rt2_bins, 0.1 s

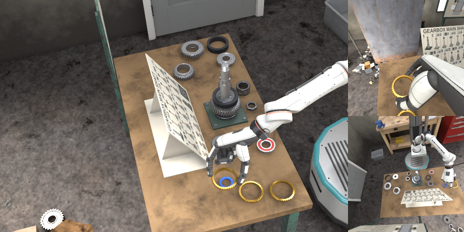R 863 341 114, 28 48 -83, 86 -51 0, 57, tips 21 13 177, 21 119 178, 9 64 89, -15 60 80, -31 59 72. Camera 1065 1255 1510, -4 -66 -75, -98 15 -9

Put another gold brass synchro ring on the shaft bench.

0 130 138 113 128 128 131 176 128 128 128 128 128 128 128 128 128 128 128 128 128 128 128
